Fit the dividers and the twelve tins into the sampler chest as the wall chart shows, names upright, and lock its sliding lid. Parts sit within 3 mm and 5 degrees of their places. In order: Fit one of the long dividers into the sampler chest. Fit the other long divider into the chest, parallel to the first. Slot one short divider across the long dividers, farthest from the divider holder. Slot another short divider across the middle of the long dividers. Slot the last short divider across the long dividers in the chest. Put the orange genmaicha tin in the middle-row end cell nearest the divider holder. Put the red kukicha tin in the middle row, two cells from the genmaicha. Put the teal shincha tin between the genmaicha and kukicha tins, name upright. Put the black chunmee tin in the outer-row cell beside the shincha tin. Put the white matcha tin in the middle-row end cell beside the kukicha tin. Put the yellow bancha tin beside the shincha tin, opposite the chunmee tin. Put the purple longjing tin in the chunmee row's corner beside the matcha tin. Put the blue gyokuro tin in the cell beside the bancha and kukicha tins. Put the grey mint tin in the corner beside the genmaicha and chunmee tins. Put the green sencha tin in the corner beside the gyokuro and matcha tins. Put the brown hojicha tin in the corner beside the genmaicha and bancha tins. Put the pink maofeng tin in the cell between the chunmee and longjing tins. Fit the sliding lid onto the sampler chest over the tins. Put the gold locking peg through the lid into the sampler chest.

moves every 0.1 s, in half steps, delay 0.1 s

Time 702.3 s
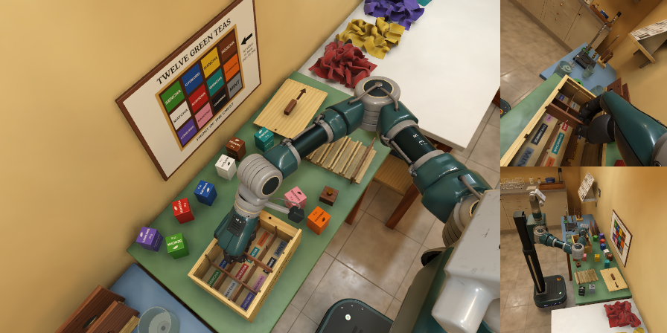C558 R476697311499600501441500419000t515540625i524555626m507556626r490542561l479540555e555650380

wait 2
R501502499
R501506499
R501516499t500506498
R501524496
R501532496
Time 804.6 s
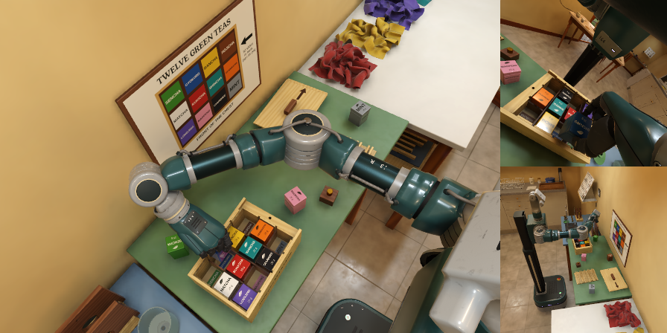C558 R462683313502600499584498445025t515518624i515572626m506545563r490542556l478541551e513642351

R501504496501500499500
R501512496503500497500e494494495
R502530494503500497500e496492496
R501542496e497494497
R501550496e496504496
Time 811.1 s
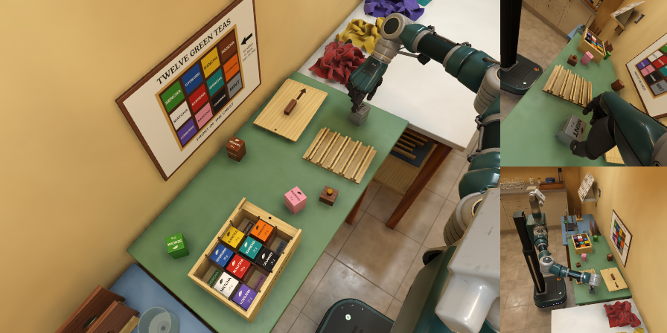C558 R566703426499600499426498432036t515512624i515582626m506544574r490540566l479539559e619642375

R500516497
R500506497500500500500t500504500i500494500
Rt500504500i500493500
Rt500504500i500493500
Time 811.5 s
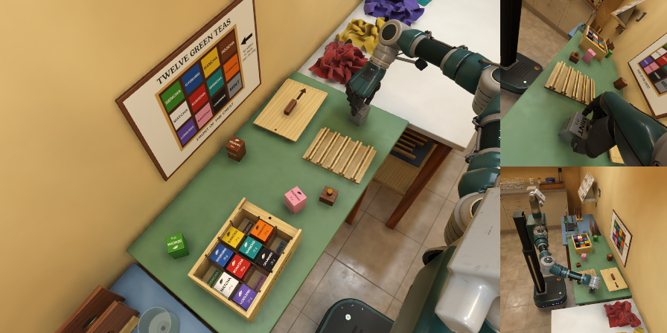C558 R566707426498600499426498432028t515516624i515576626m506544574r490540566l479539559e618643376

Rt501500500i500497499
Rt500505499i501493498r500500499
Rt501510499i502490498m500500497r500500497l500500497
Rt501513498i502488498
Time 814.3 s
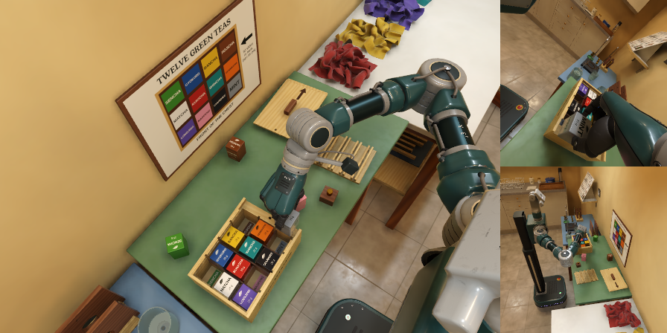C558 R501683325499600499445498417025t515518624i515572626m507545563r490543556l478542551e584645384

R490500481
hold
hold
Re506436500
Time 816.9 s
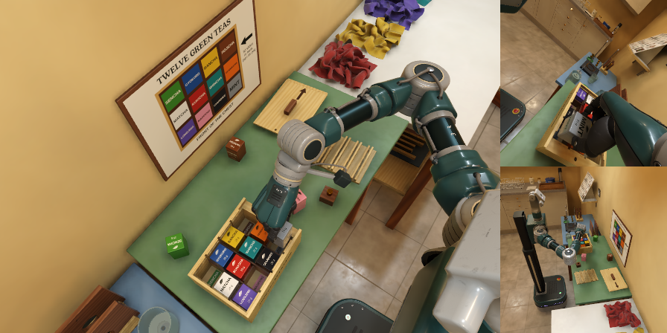C558 R498683320499600498445498416025t515518624i515572626m507545563r490543556l478542551e579645384

R498524493
R498538496
R500548497
R500550497
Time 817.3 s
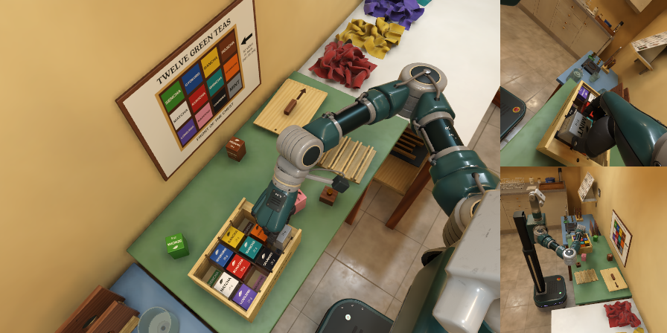C558 R498688320499600499445499416025t515518624i515572626m507545563r490543556l478542551e578647384

R500548497
R500544497t500509499i501491499
R500532497t500503500i500497500
R501518499t500499500i500501500
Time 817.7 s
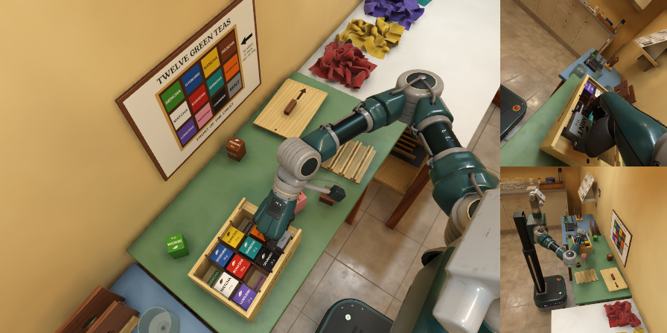C558 R498698320499600499445499416025t515518624i515572626m507545563r490543556l478542551e579651384

R501506499t500499500
Rt500498500i500502500
Rt500497500i500502500
Rt500493500i500507500m500500502r500499501l500499501
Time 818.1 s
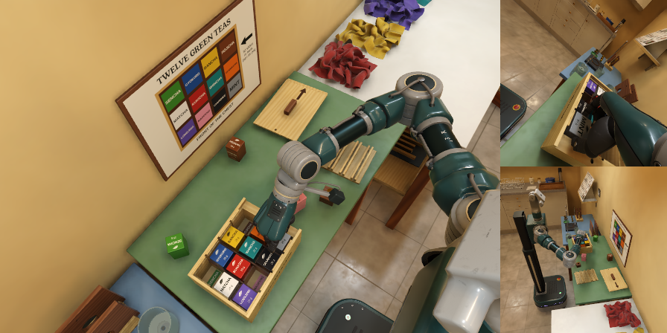C558 R498700320499600499445498416028t515517624i515575626m507545563r490543556l478542551e579652383

Rt500491500i500507500m500499506r500499502l500499504
R500502497t500491500r500498506l500499503
Rm500500506r500499504l501499506
R500492497t500496500m500500506r500497504l501499504
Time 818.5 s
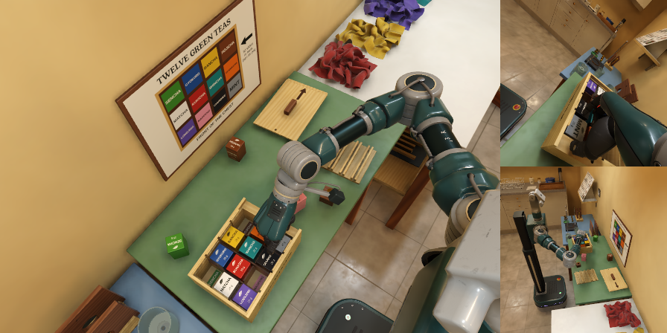C558 R498700320499600499445499416038t515510624i515582626m507544568r490542559l478540554e579652383

R501478499r500498503l501499504
R494462498500502500500t500501500i500500499r500499503
R481452497500506500500t500505500e485476502
R452462497500514500500r500500502
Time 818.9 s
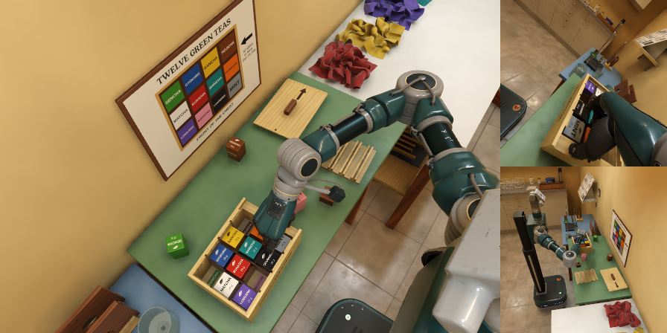C558 R497697320499600499445499417041t515506624i515582626m506544574r490539564l479539559e578651384

R422480500500524500500r500501501
R390496501500532500500r500501501
R368498503500538500500t500501500r500501501
R356498503499542501500e397494475
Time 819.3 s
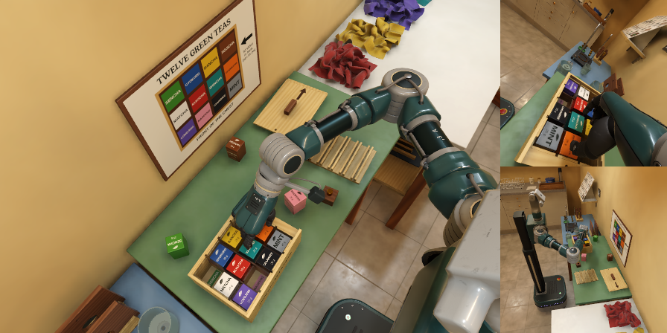C558 R483692320499600499433499426037t515511624i515582625m506544574r490540565l479539560e567649383

R353498503499544501500
R356500503500544503500
R358506502500544503500
R374522503500540503500
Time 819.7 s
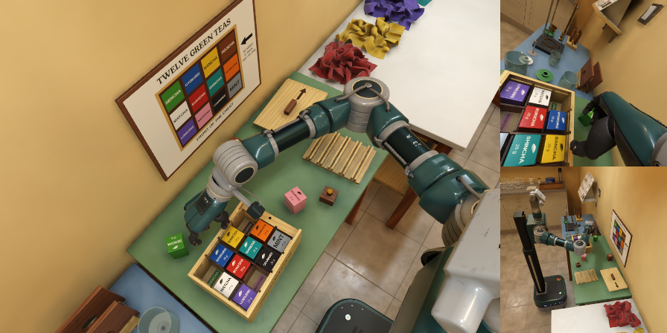C558 R454692322499600499415499448036t515512624i515582625m506544574r490540566l479539560e545648376

R397540502501532501500
R432546501501522501500
R463536499501512501500e473512479
R487520499
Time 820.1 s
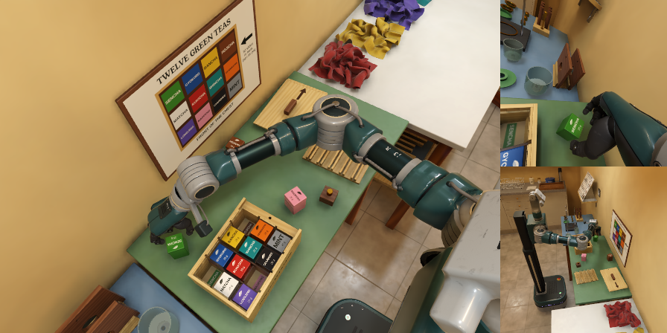C558 R432698322499600499405499468036t515512624i515582625m506544574r490540566l479539560e530650367

R496506499
hold
hold
hold
hold
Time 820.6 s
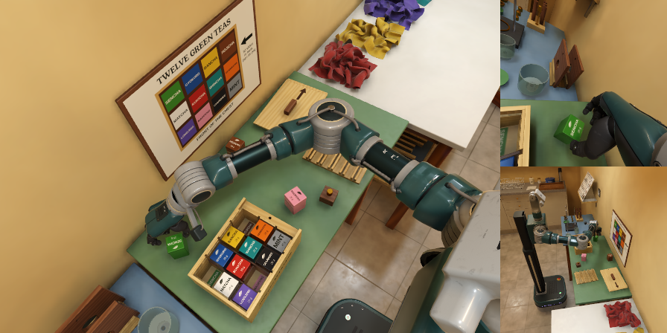C558 R430701323498600500405498470036t515512624i515582625m506544574r490540566l479539560e529651366

hold
R501504496
R501512493
R501524493
R501532496t500502500i500497500
R501530499t500505500i500495500
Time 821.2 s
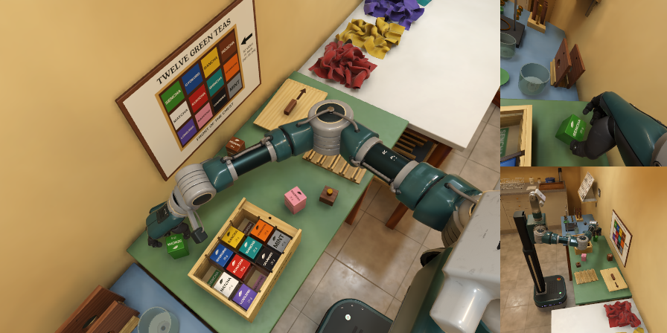C558 R430703322498600499405498470036t515512624i515582625m506544574r490540566l479539560e529652366

R501520499i500495500
R500508497t500504500i500495500
Rt500504500i500496500
Rt500504500i500496500
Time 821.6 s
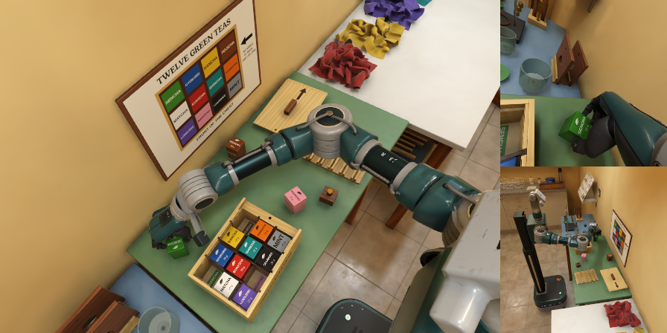C558 R430708322498600499405498470029t515516624i515576625m506544574r490540566l479539560e529654365

Rt500504500i500499500
Rt500503500i501497500
Rt500507499i501493499m500500498r500500498l500500498
Rt500510498i501489498m500500497r500500497
Rm500500497r500500497l501500497
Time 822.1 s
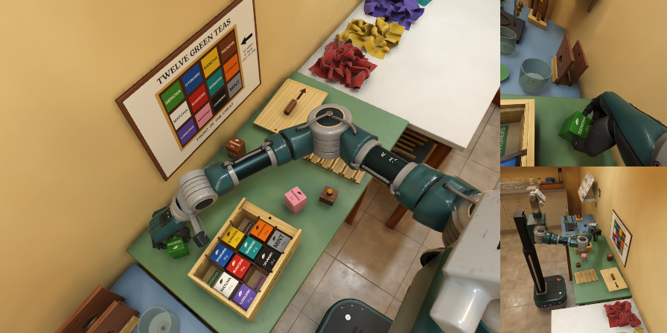C558 R430708322498600499405498470025t515519625i515574625m507544573r490540566l479539559e529655365

Rt501512498i501488498m500500497r500500497
R503492497499502501500m500500497r500500497l501501497
R503482497499506501500m500500497r500500497
R507456493500520500500m500500497r500500497l500500498
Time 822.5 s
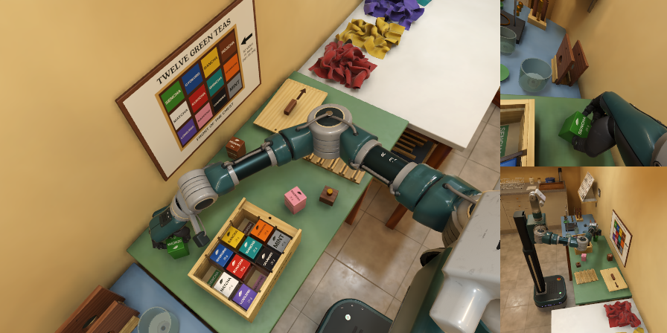C558 R430707322498600499405498470024t515519624i515573625m507544569r490540561l479539556e529654365

R512422487501538499500m500500497r500501497l500500498
R521398479501558499500e493438502
R528396474500578497500m500500497r500501498l500501498e478428489
R534420471500592497500
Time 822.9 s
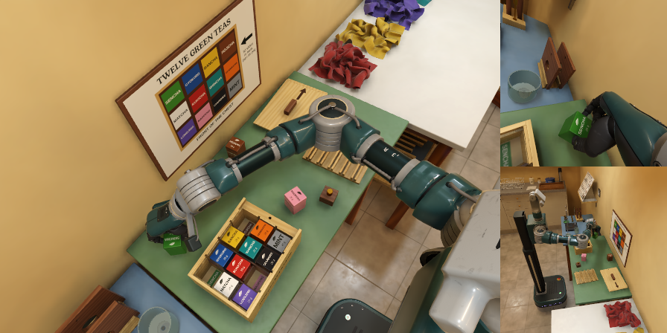C558 R433694320498600500400498494024t515519624i515573625m507544565r491541558l479540553e529647366

R534456468500600497500
R535484467500600497500m500501499r499501499l500501499
R535498467501600496500e438490437
R536500468501602496500
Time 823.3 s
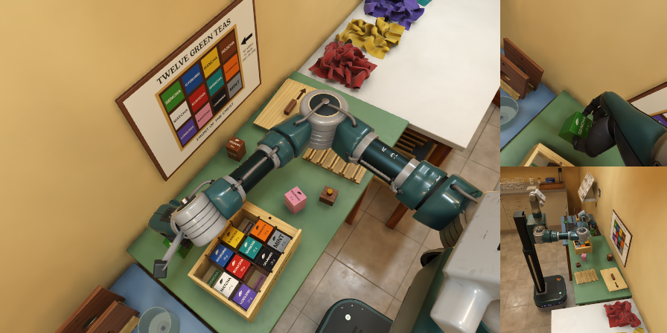C558 R439683315498600500418499557025t515519624i515573625m507544563r490542557l479541551e521638360

R535502467501602496500
R536506465501600496500
R536502468501600496500
R537498471501600496500e467390420
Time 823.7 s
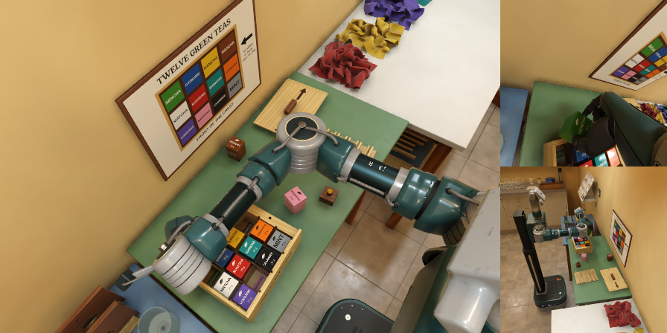C558 R446683309499600500473499596025t515519624i515573625m507545563r490542556l478541551e509639346

R535498472501598496500e477406423
R530498473500584497500e484446437
R523498480500564497500e488472457
R515500486500542497500e493484472
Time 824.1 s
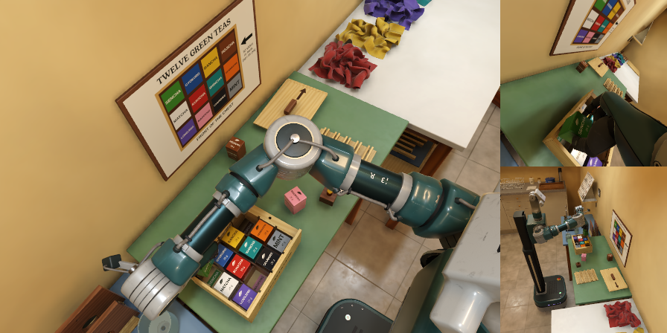C558 R453683304500600502537498593025t515519624i515573625m507545563r490542556l478542551e504622332

R509502492499522499500
hold
hold
hold
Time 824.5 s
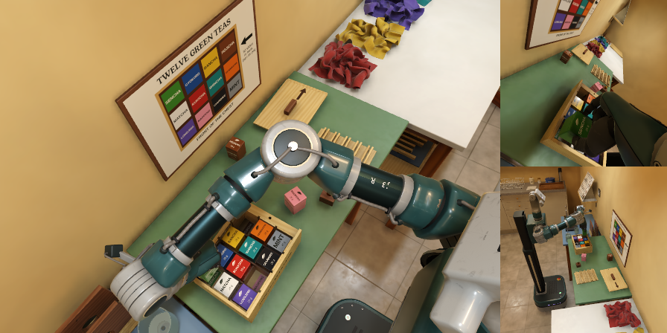C558 R454683303501600502555498584025t515519624i515573625m507545563r490542556l478541551e504620329

hold
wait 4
R501504499504500498500
R501512496507500498500
R501528496
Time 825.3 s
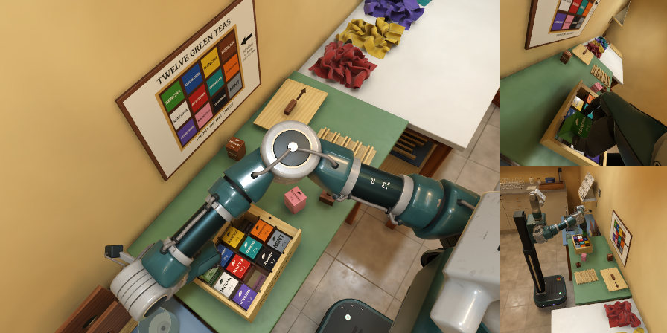C558 R455684303502600503555497584025t515519624i515573625m507545563r490542556l478542551e503620328

R501542499e492536500
R503552500e492548506
R503550500500502500500t501509499i501491499r500501500e493548505
R501536499t500503500i500497500e494534500
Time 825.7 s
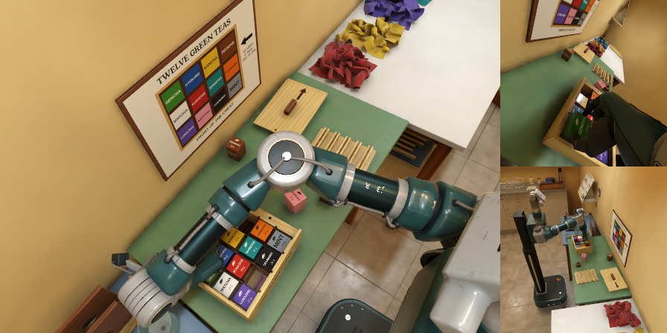C558 R455692303502600504555495584025t515519624i515573625m507545563r490542556l478542551e502626328

R501520499t500499500i500501500r500499500
R501508499t500499500i500501500r500499500
Rt500498500i500502500
Rt500498500i500502500
